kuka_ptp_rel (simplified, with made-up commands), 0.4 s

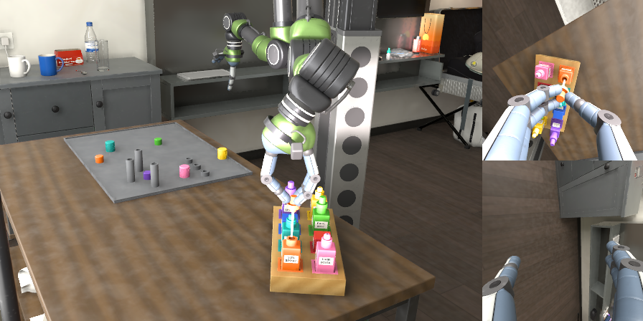R joints 66 -17 125 0 -109 0, 225 -539 121, 26 -58 -77, 31 -71 63, 126, tips 0 -75 146, 12 74 147, -12 74 147. L joints 80 36 69 35 -102 101, 227 793 179, -10 -1 -99, 99 -13 -10, 4, tips 0 11 145, 12 -10 146, -12 -10 146. Torso joints 677. Base. Camera 430 1627 574, -12 -92 -36, -99 12 2

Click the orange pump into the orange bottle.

R: PTP_REL {A1 -0.06, A2 -0.02, A3 0.03, A4 -0.02, A5 0.00, A6 0.05}
L: PTP_REL {A1 0.05, A2 -0.48, A3 -4.16, A4 -0.47, A5 3.77, A6 -2.72}
L: GRIP(0.0)
